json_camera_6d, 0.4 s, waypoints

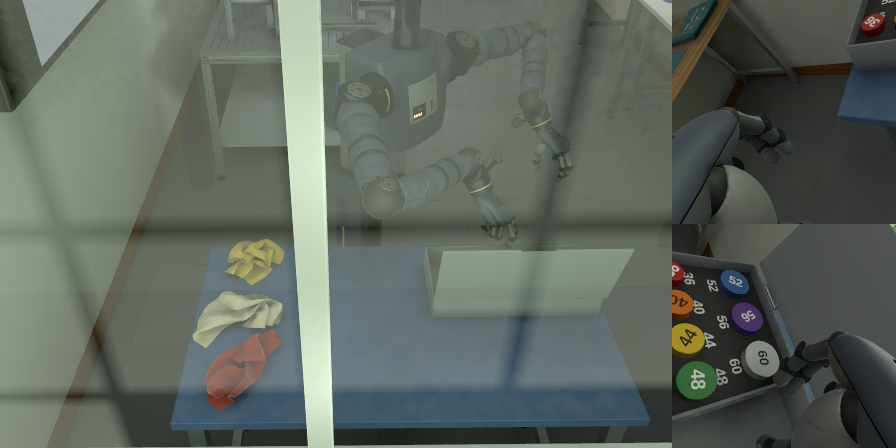R 421 36 1775, 1 80 61, 68 43 -58, 45, tips 15 17 124, 24 77 125, 6 77 125, -10 40 66, -22 39 60. L 640 -158 2031, 2 80 60, -72 -41 56, 60, tips 15 -9 124, 24 -84 125, 7 -85 125, -10 -40 66, -21 -39 60. Base. Camera 1272, -2 -80 -60
{"right": {"position": [0.421, 0.036, 1.775], "rotation": [0.729, -0.421, 0.540, 0.685, 0.435, -0.585], "gripper": 0.045, "thumb": [0.015, 0.017, 0.124], "index": [0.024, 0.077, 0.125], "middle": [0.006, 0.077, 0.125], "ring": [-0.010, 0.040, 0.066], "little": [-0.022, 0.039, 0.060]}, "left": {"position": [0.640, -0.158, 2.031], "rotation": [-0.694, 0.443, -0.568, -0.720, -0.407, 0.562], "gripper": 0.060, "thumb": [0.015, -0.009, 0.124], "index": [0.024, -0.084, 0.125], "middle": [0.007, -0.085, 0.125], "ring": [-0.010, -0.040, 0.066], "little": [-0.021, -0.039, 0.060]}, "base": [0.000, 0.000, 0.000]}

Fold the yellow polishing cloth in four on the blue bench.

{"right": {"position": [0.421, 0.036, 1.775], "rotation": [0.729, -0.421, 0.539, 0.684, 0.436, -0.585], "gripper": 0.045, "thumb": [0.015, 0.017, 0.124], "index": [0.024, 0.077, 0.125], "middle": [0.006, 0.077, 0.125], "ring": [-0.010, 0.040, 0.066], "little": [-0.021, 0.039, 0.059]}, "left": {"position": [0.640, -0.158, 2.031], "rotation": [-0.694, 0.443, -0.568, -0.720, -0.407, 0.562], "gripper": 0.060, "thumb": [0.015, -0.009, 0.124], "index": [0.024, -0.085, 0.125], "middle": [0.007, -0.085, 0.125], "ring": [-0.010, -0.041, 0.066], "little": [-0.021, -0.039, 0.060]}, "base": [-0.022, 0.000, 0.001]}
